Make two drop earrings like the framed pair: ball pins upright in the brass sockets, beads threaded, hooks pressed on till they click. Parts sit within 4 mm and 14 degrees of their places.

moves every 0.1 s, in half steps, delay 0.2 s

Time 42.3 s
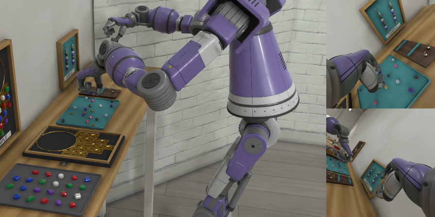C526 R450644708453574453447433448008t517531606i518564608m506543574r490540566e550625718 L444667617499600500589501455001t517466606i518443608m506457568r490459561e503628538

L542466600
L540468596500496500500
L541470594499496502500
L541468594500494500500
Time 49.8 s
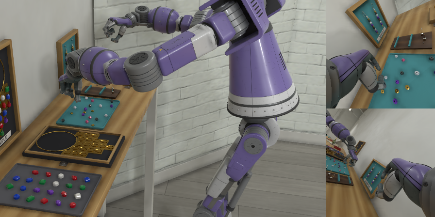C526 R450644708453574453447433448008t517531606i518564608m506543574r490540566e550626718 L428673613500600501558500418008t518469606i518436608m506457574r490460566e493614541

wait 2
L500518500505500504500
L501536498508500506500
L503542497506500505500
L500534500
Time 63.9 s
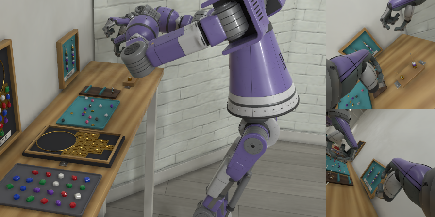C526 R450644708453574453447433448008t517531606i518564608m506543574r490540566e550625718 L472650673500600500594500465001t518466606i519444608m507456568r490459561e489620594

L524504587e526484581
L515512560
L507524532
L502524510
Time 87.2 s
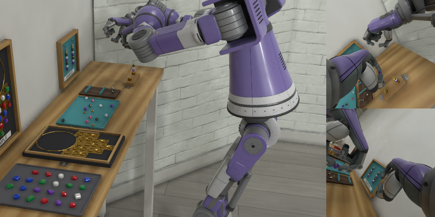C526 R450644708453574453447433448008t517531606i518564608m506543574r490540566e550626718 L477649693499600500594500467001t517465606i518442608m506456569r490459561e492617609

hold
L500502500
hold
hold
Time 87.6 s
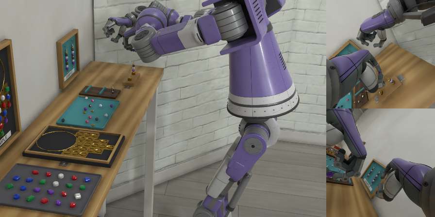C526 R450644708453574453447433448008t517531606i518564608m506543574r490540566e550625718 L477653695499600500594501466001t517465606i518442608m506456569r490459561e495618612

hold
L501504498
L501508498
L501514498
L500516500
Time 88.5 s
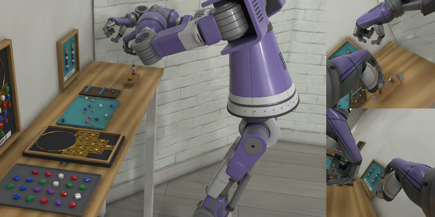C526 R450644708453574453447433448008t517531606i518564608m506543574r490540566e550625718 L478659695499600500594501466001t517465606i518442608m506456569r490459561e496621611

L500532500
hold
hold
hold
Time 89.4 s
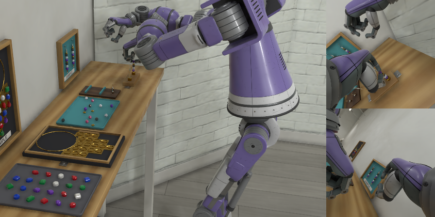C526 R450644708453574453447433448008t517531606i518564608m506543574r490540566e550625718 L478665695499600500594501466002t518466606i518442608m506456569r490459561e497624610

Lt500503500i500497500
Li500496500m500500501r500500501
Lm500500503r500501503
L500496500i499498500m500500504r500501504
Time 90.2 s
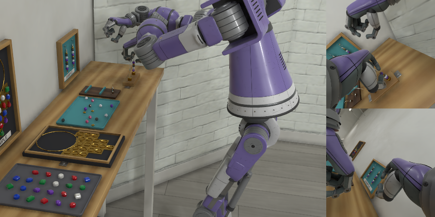C526 R450644708453574453447433448008t517531606i518564608m506543574r490540566e550625718 L478662695499600500594501466008t518469606i518437608m506457573r490460565e496621611

L476452438500502500500m500500501
L468480411
L465500392498502499500
L466506394e477508393
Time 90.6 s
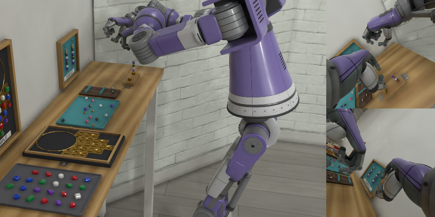C526 R450644708453574452447433448008t517531606i518564608m506543574r490540566e550625718 L475650688499600501594501466008t518469606i518436608m506457574r490460566e492618605

L466518394498504499500e487508388
L468530395e497510385
L471536398500504500500e507508389
L470536395500504500500
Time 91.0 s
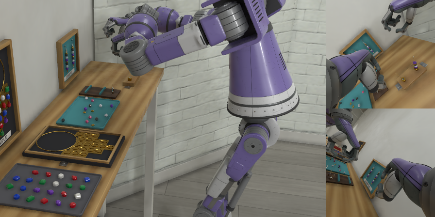C526 R450644708453574452447433448008t517531606i518564608m506543574r490540566e550625718 L467652663499600500593501463008t518469606i518436608m506457574r490460566e487621577

L472534399500504500500
L472536399498504499500
L469536399498504499500
L470534402500504500500e531476406
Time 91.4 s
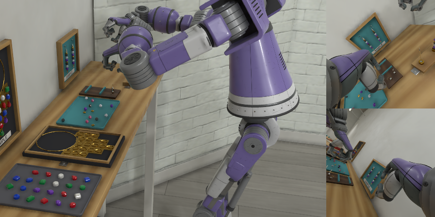C526 R450644708453574452447433448008t517531606i518564608m506543574r490540566e550625718 L462659644499600501592501461008t518469606i518436608m506457574r490460566e490621559

L471538413
L473538433500502500500
L475538458
L477536478
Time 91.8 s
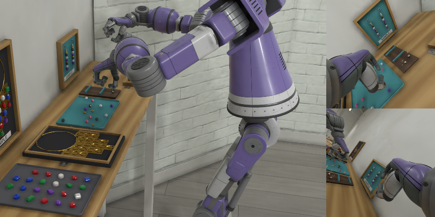C526 R450644708453574453447433448008t517531606i518564608m506543574r490540566e550625718 L455667622499600500591501459008t518469606i518436608m506457574r490460566e498617537

L485524493
hold
hold
hold
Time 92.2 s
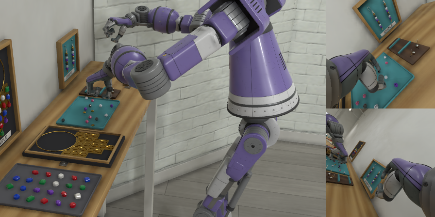C526 R450644708453574453447433448008t517531606i518564608m506543574r490540566e550625718 L451673618500600500591501458008t518469606i518436608m506457574r490460566e499618536

hold
L500518500
L500536500
L500542500
L500536500
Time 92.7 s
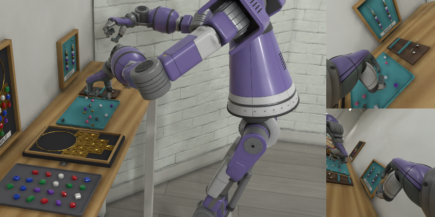C526 R450644708453574453447433448008t517531606i518564608m506543574r490540566e550625718 L451675618499600500591501458008t518469606i518436608m506457574r490460566e499618536

L500526500
L500516500
L500508500
hold
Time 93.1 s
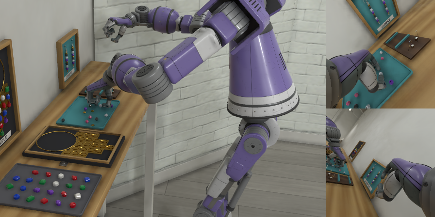C526 R450644708453574453447433448008t517531606i518564608m506543574r490540566e550625718 L451682618499600500591501458008t518469606i518436608m506457574r490460566e500622537

hold
hold
hold
hold
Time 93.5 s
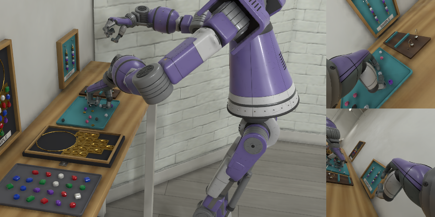C526 R450644708453574453447433448008t517531606i518564608m506543574r490540566e550625718 L451683618499600500591501458008t518469606i518437607m506457574r490460566e500622537

Li500500501
Lt500499500
Lt500495500i501504500
hold
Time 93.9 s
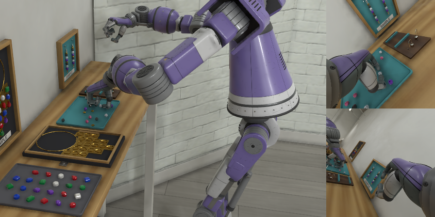C526 R450644708453574453447433448008t517531606i518564608m506543574r490540566e550625718 L451683618499600500591501458008t518469606i518437607m506457574r490460566e500622537

Li501505500
Li500504500
Li500502500
Lt500502499m500500499
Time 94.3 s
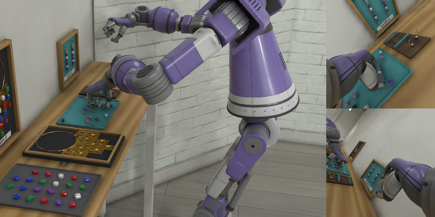C526 R450644708453574453447433448008t517531606i518564608m506543574r490540566e550625718 L451683618499600500591501458002t518465606i519440607m506457574r490460566e500622537

Lt500501499m500500497r500500498
Lt500499499i500502499r500500497
L502490501m500500497
L502472504m500500497r500500497
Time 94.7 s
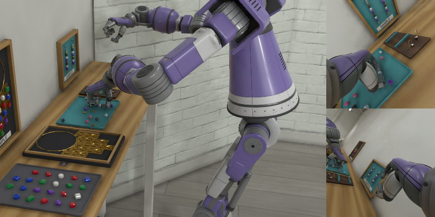C526 R450644708453574453447433448008t517531606i518564608m506543574r490540566e550625718 L451683618499600500591501458003t518466606i519441607m506457573r490460565e500622537

L505458519i500502500r500499498
L512456541e480494525
L522454568500498500500m500500499e473502548
L529452584500496500500t500498499e471510567
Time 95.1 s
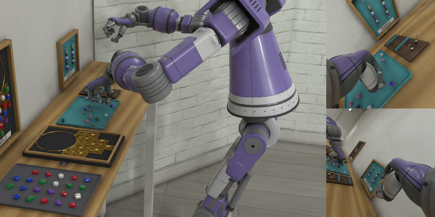C526 R450644708453574453447433448008t517531606i518564608m506543574r490540566e550625718 L452677620499600500591501458001t518466606i518442607m506457569r490459561e498621539

L531450594500496500500e469514581
L533452595498496499500i500502499e470512589
L531450594500496500500e473506595
L531448594500496500500e476500597
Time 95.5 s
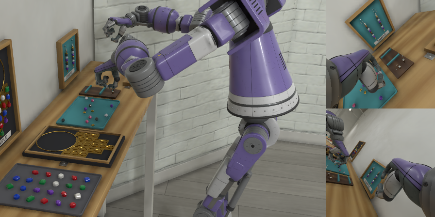C526 R450644708453574453447433448008t517531606i518564608m506543574r490540566e550625718 L457668636499600500592501460001t518465606i518442608m506457568r490459561e493622550

L533450595500496500500e481494604
L531450594500496500500e487490603
L533452598e494484607
L534462596500498500500e503484606
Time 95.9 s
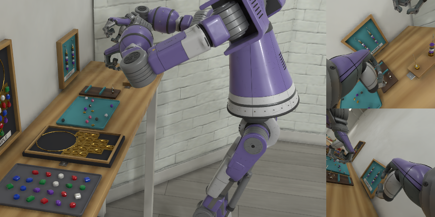C526 R450644708453574453447433448008t517531606i518564608m506543574r490540566e550625718 L465656658500600500593500463001t518465606i518442607m506457568r490459561e488622577

L535472602e510484607
L536490603500498500500e520486605
L533500595e526488594
L529502584502498501500e529488581
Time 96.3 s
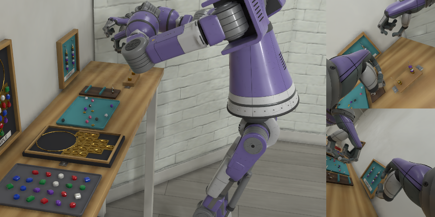C526 R450644708453574453447433448008t517531606i518564608m506543574r490540566e550625718 L471649676500600500594500465001t518465606i518442607m506457568r490459561e488619594

L519514558
L511526530
L502522510
L502510501
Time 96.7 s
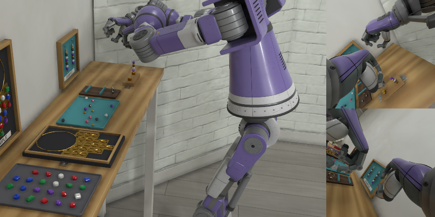C526 R450644708453574453447433448008t517531606i518564608m506543574r490540566e550625718 L477650694500600500594500466001t518465606i518442607m506457568r490459561e494617611

L500502500
hold
hold
L501504498
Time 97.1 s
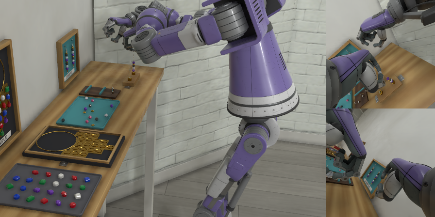C526 R450644708453574453447433448008t517531606i518564608m506543574r490540566e550625718 L477653695499600500594501466001t518465606i518442607m506457568r490459561e495618612

L501508498
L501512498
L500514500
L500518500
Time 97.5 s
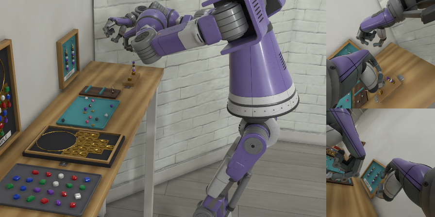C526 R450644708453574453447433448008t517531606i518564608m506543574r490540566e550625718 L478654695499600500594501466001t518465606i518442607m506457568r490459561e495619611

L500524500
L500532500
L500536500
L500526500
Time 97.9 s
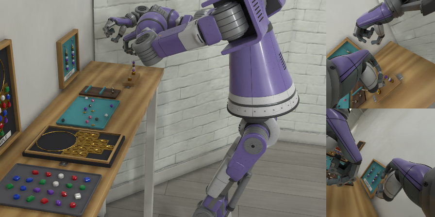C526 R450644708453574453447433448008t517531606i518564608m506543574r490540566e550625718 L478658695499600500594501466001t518465606i518442607m506457568r490459561e496622611

hold
hold
hold
Lt500499500i500501500
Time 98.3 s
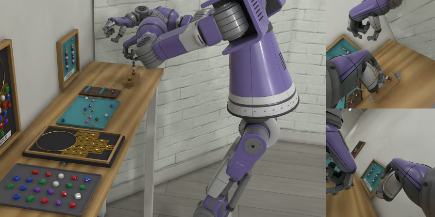C526 R450644708453574453447433448008t517531606i518564608m506543574r490540566e550625718 L478663695499600500594501466001t518465606i518442607m506457568r490459561e497623610

Lt500499500i500501500
Lt500501500i500499500
Lt500502500i500498499
Lt500503501i500497500
Lt500503500i499497500
Li499496500m500500502r500500502
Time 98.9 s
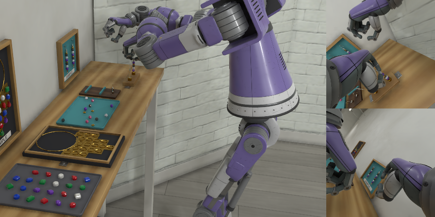C526 R450644708453574453447433448008t517531606i518564608m506543574r490540566e550625718 L478663695499600500594501466003t517466606i518441608m506457568r490459561e497623610

Lm500500504r500501503
L500486500m500500504r500501504
L500460500m500500503
L495440488m500500502e481472495
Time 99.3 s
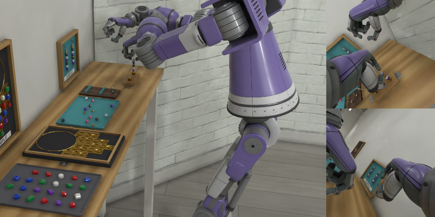C526 R450644708453574453447433448008t517531606i518564608m506543574r490540566e550625718 L478663695499600500594501466008t517469606i518437607m506457570r490459563e497623610

L484440466r500500501e471474473
L470456436
L459478411
L454496402
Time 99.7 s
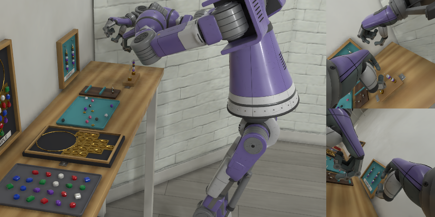C526 R450644708453574452447433448008t517531606i518564608m506543574r490540566e550625718 L476653692499600501594501466008t517469606i518436607m506457573r490460565e493619608

L454510399
L455520398e486506395
L458526400
L459532399
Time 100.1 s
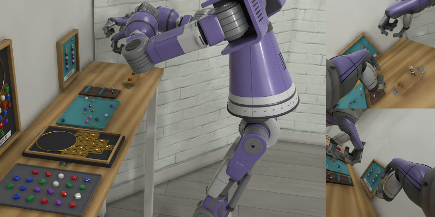C526 R450644708453574452447433448008t517531606i518564608m506543574r490540566e550625718 L467650672499600501594501466008t517469606i518436607m506457574r490460566e488621589

L458534400
L458534400
L458534400e518490403
L459534399e521484406
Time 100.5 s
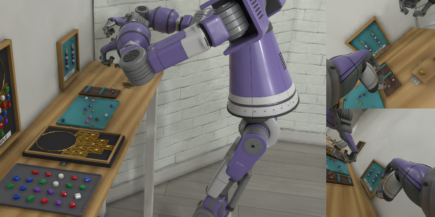C526 R450644708453574452447433448008t517531606i518564608m506543574r490540566e550625718 L457658648499600501594501466008t517469606i518436607m506457574r490460566e489622562

L458532400e526484412
L460536407e527486426
L463536422
L467536446
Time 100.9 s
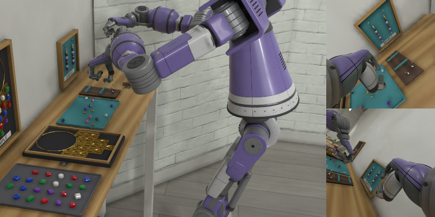C526 R450644708453574452447433448008t517531606i518564608m506543574r490540566e550625718 L450664630499600500594501466008t517469606i518436607m506457574r490460566e493620547

L472538469
L479530485
L491516495
hold
